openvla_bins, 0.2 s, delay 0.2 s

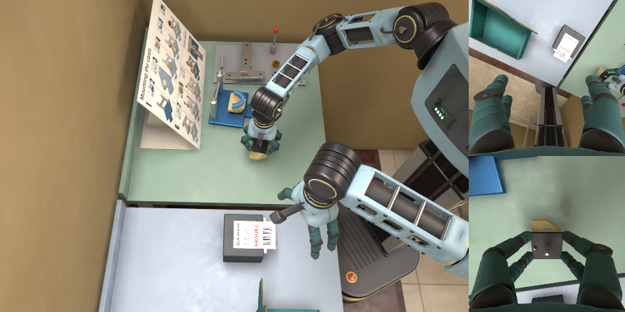R 81 -35 1242, -2 47 88, 97 20 -9, 42, tips 19 -29 131, 19 30 131, -19 29 131, -19 -29 131. L 142 126 790, -2 47 88, -43 -80 42, 112, tips 19 66 131, 19 -66 131, -19 -66 131, -19 66 131. Camera 1139, 2 -47 -88

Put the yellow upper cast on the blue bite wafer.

116 91 123 128 127 126 62 128 128 128 128 128 128 128 128 128 128 128 128 128 128 128 128 128 128 255 128 128 128 128 128 128 128 128 128 128 128 128
